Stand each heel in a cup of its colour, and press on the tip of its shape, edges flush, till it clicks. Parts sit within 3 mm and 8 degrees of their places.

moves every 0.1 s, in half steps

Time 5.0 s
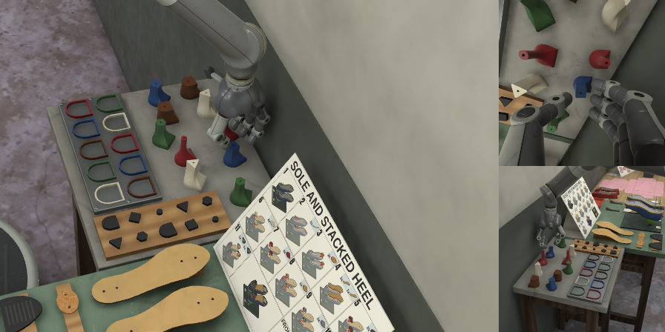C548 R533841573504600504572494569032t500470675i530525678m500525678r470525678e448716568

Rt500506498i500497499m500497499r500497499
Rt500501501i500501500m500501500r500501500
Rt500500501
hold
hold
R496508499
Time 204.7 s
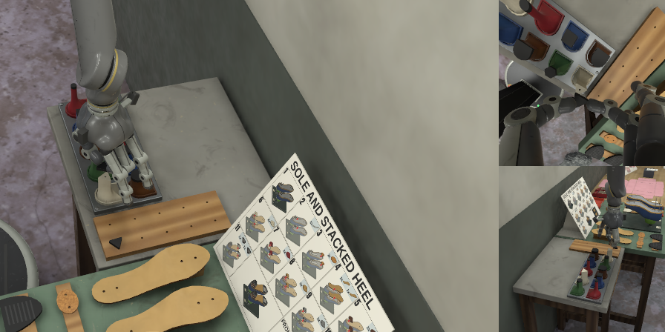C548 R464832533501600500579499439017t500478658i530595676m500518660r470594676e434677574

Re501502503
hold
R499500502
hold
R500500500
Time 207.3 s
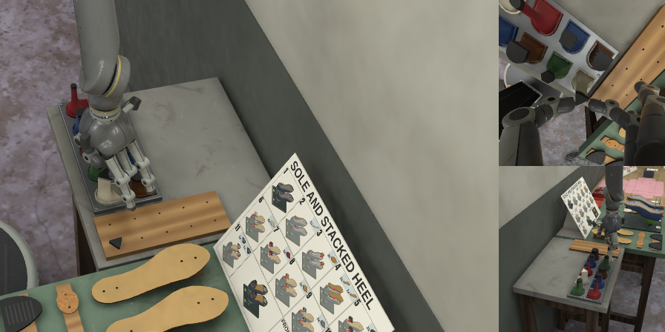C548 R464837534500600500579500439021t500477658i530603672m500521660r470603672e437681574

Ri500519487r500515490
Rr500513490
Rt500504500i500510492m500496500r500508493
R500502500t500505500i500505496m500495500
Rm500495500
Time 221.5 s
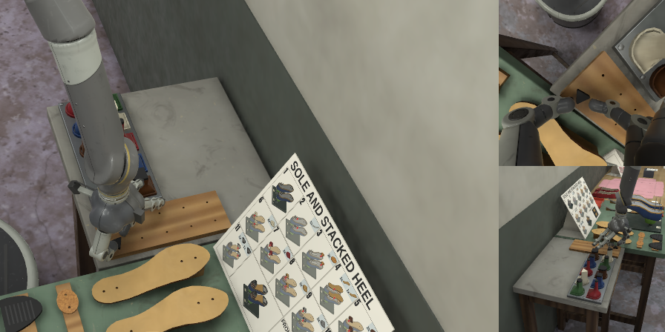C548 R474856503504600508543491590022t500476658i530636645m500522660r470623658e437697521

Ri500482517
R495518513i500480519
R496506511i500479519
R496492509i500479518
R495482507i500480516
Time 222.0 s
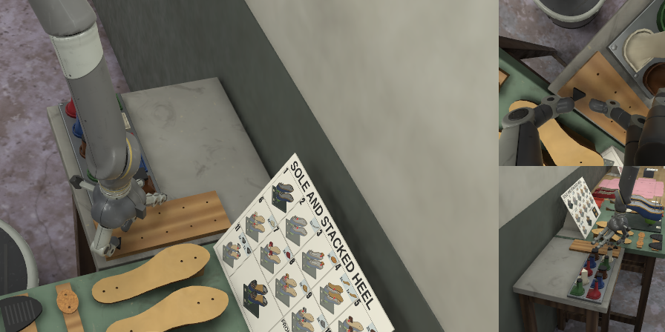C548 R475853504503600508544492589023t500476658i530627655m500522660r470624658e437695523

R492478503i500481514
R493482502483506506500i500480513
R496492500487512506500i500492504
R497504503490518505500i500496501
R497516503490518505500
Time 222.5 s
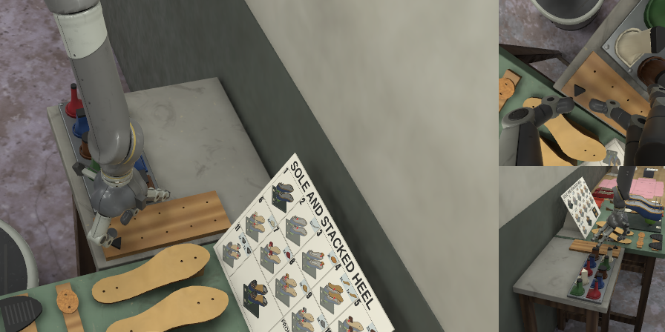C548 R474848504501600503553497585023t500476658i530617663m500522660r470624658e438690530

R497528503490512503500i500498501
R499538502i500496503
R499542502i500503499
R501530503i500508495
R499522502i500508494
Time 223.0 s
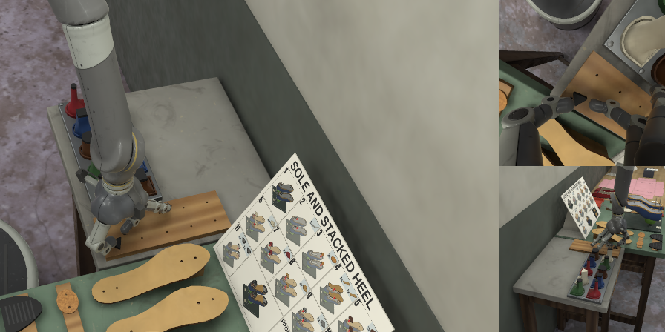C548 R474856505500600500557500582023t500476658i530620661m500522660r470624658e441698532

R500514500
R500508500
hold
Rt500499502
hold
Rt500502502m500496500
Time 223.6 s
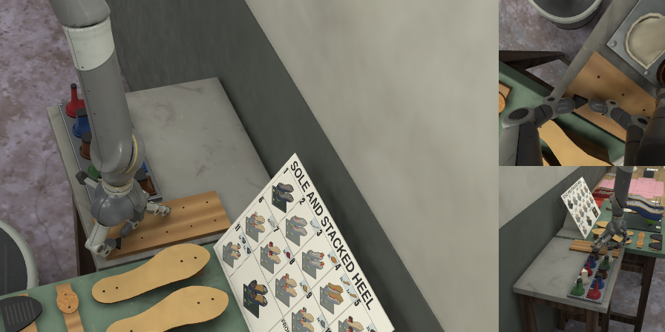C548 R474858504500600499558501582022t500477656i530624657m500522660r470624658e442699533

Rt500503502m500495500
hold
Rt500502502
Rt500498501i500499501m500498499
Rt500499500i500496504m500496497r500498502
Ri500494505m500496498r500495504
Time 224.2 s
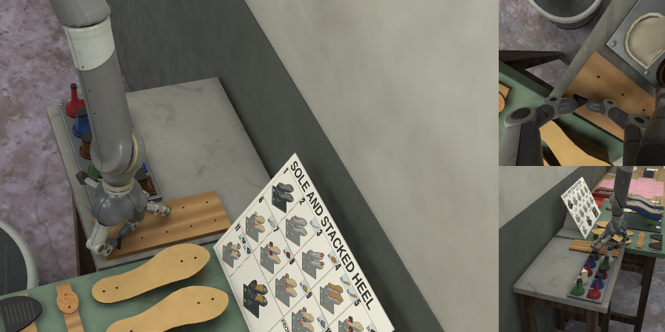C548 R474858504500600499557501582015t500480656i530624658m500518660r470623658e442699533

R500500500t500501501i500492506m500495498r500494505
R500496500i500492506m500495498r500494505
R500488500t500502501i500492506m500494498r500492506
R498478499t500503500i500492505m500493498r500492506
R499458504502498501500t500500501i500510492m500503502r500508493
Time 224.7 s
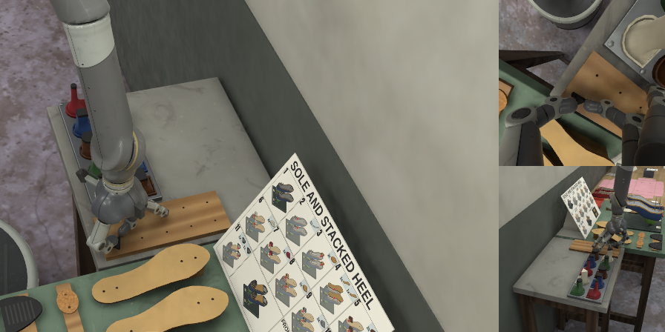C548 R474855504500600499557501582008t500481656i530612667m500512657r470613667e441697533

R498438510502496501500i500512491r500510492
R497424529500492500500i500513490
R493420553500490500500r500505495e479428554
R490432576499488502500e481436568
R489448590499488502500e481446568
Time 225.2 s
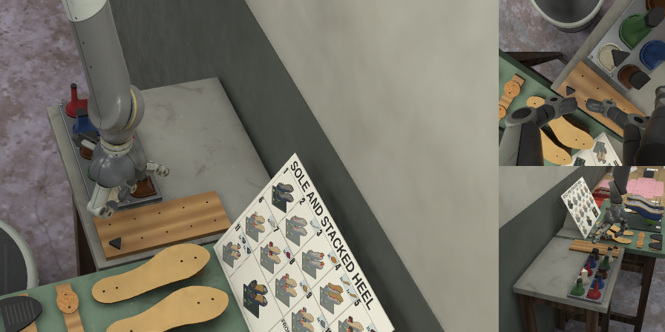C548 R472836516501600499551500586013t500481657i530624657m500517660r470623658e436679543

R487464596499488502500e483460566
R487476600501488503500e485468567
R488484605502488501500e487478568
R485490606500490500500e487482568
R485496606499490502500
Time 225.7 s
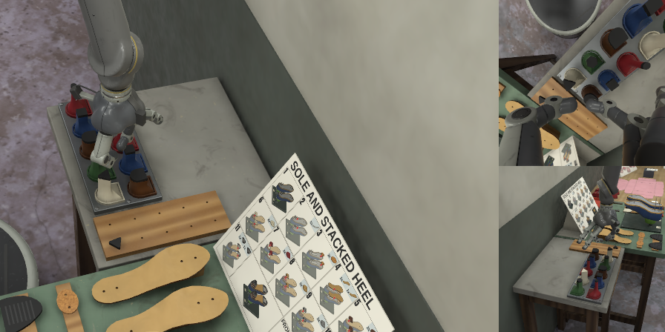C548 R469829544501600499541501591013t500481657i530625657m500517660r470624657e431670562

R486500604499488502500
R486504604502488501500
R486506604502488501500
R488508603500488500500
R488512603500488500500
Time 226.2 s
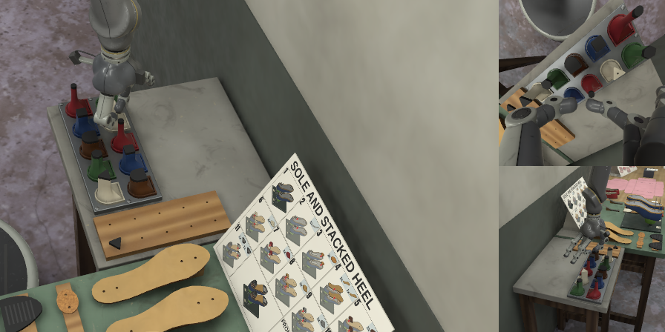C548 R465830572500600499530501595013t500481657i530625657m500517660r470624657e428669580

R488512594500488500500e486512565
R489512579500490500500e485512556
R492508555502492501500e491510535
R495504530502494501500
R499502513
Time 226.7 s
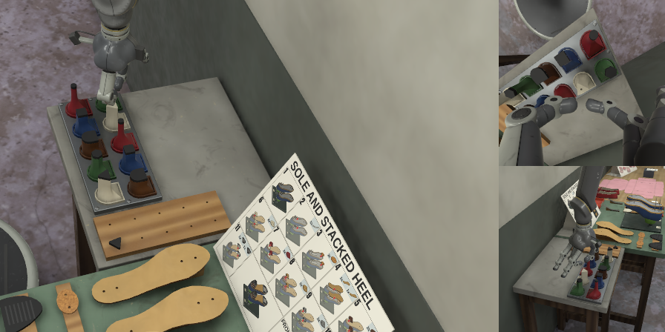C548 R462833591500600499522501598013t500481657i530625657m500517660r470624657e424672594

R500502506
hold
R500500500500498500500
hold
hold
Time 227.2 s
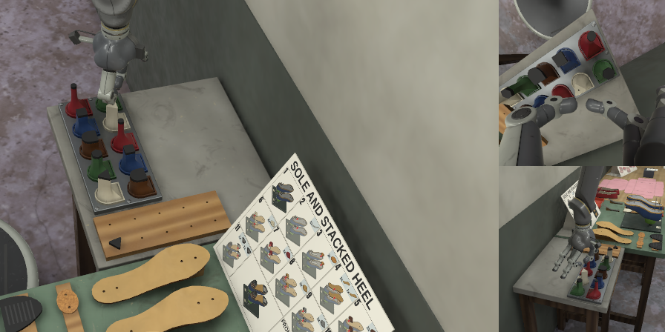C548 R462833592500600499521501598013t500481657i530625657m500517660r470624657e424672594

hold
R500486494500504500500t500496500m500504500
R503472482500508500500t500493500m500508500
R507470449501510498500
R510478414500510500500t500495501
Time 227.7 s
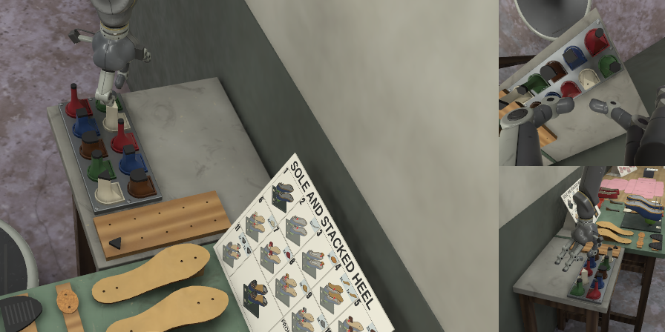C548 R463828584500600499526501596025t500475657i530625657m500523660r470624657e423669590

R515488394500510500500
R514496390500512500500
R512502391500512500500
R514506392500512500500e521508433
R514508390500512500500e520514437
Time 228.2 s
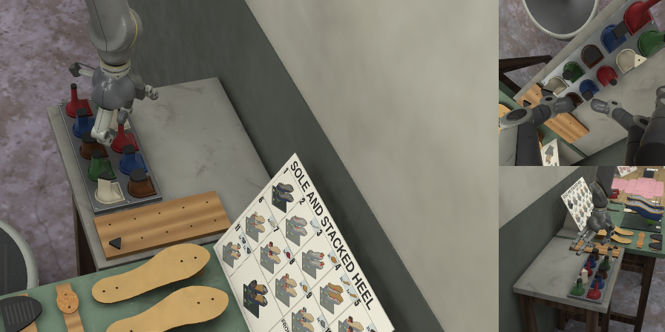C548 R467827557500600499536500593028t500473658i530625657m500525660r470624657e429668570

R514510392500510500500
R514512392500510500500
R514514392500512500500
R514520392500512500500
R515526394498510499500
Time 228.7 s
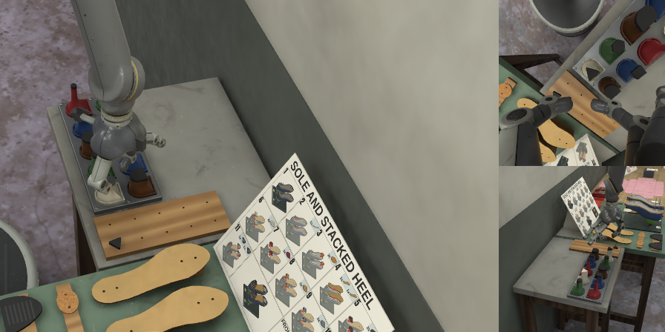C548 R471832523500600500546500589028t500473658i530625657m500525660r470624657e433674550

R513536400498510499500
R511548410500512500500
R509564433500512500500e522564453
R506570457499510497500e523564468
R503556482499508497500
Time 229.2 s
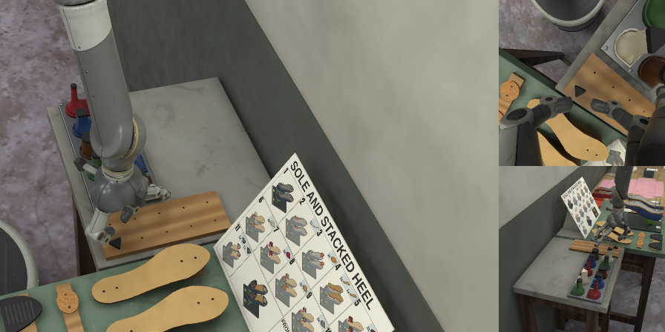C548 R474848504499600500555500583028t500473658i530625657m500525660r470624657e439689535

R500536496499506497500
R499516502
hold
R502498501500500500500
R500500500
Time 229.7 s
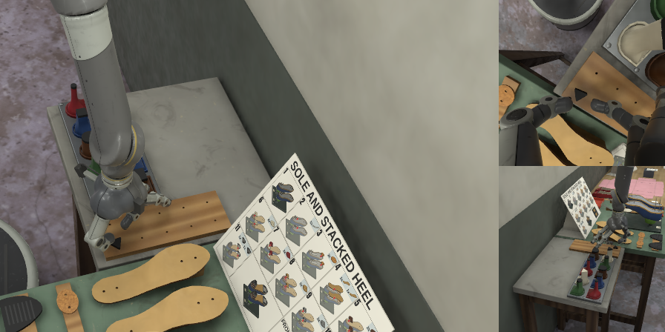C548 R474851504500600500557500582028t500473658i530625657m500525660r470624657e440693534

hold
hold
hold
R500512500
R500526500
R500528500
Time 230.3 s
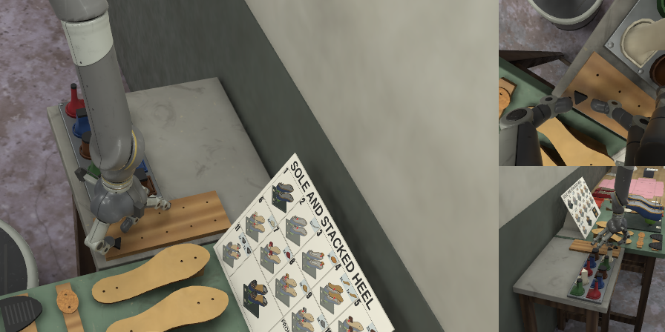C548 R474855504500600500557500582028t500473658i530625657m500525660r470624657e441696533

R498524499
R498516499
R498510499
R501504498
hold
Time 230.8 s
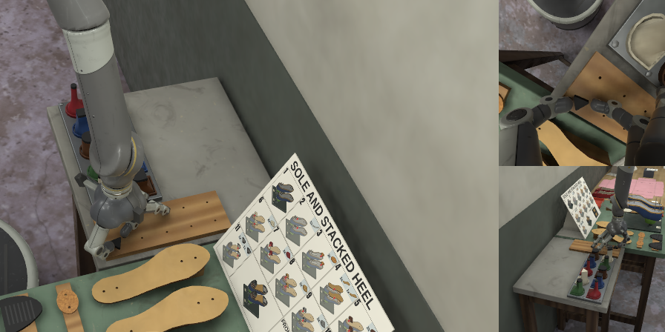C548 R474858504500600500557500582028t500473658i530625657m500525660r470624657e442699532

R500500500
hold
Rt500506500m500496500
R500498500t500507500m500495500
hold
Rm500495500
Rt500499499i500500501m500498499r500500501
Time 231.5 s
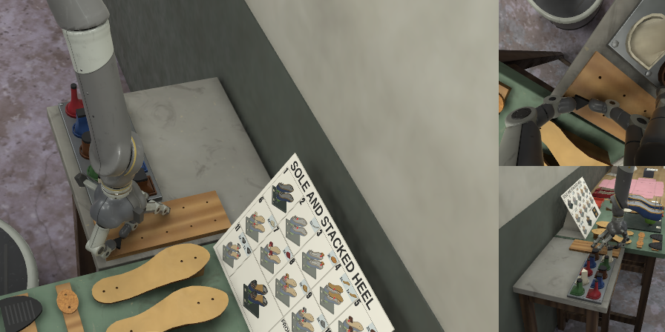C548 R474858504500600500557500582020t500478659i530625657m500521660r470624657e442699532

R500496500t500500498i500496504m500495497r500498503
R500494500t500501498i500494505r500494505
R500488500t500503498i500493506m500495498r500493506
R499482502i500492506r500493506
R499478502t500504498i500492506m500496499r500497503
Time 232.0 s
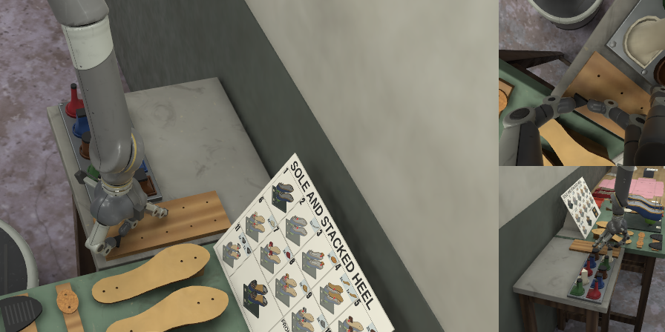C548 R474855504500600500557500582018t500478658i530618663m500519659r470615665e441697532

R500474500t500505498i500492506m500495498r500497502
R501478498i500492505m500494498r500496503
R500486500t500505498i500492505r500494504
R500492500i500492505m500493498r500494504
Ri500492505r500496502
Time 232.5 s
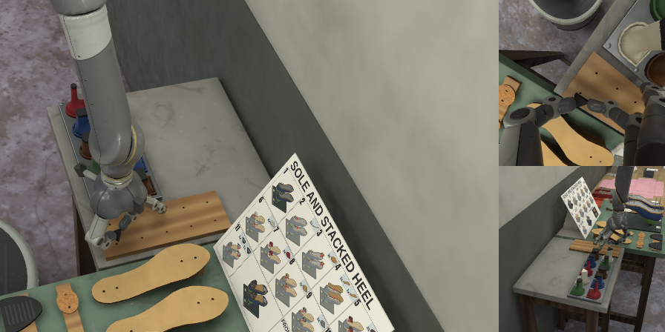C548 R474851504500600500557500582018t500478658i530606671m500519660r470609670e440693533

Ri500492505r500496502
Rt500506497i500494503m500493497r500496502
Rr500494503
Rr500494503
R499498502i500498501r500494503
